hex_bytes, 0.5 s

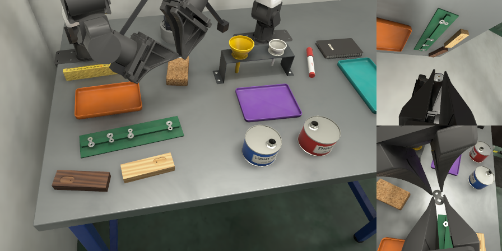R -33 432 562, 75 65 15, 46 -34 -82, 15. L -7 444 578, -47 65 -60, 58 -29 -76, 15. Camera 619, 1 78 63, 100 -1 0

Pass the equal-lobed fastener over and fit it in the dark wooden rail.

8008037FA8047F5800CDC7F980380180D7F1813A28
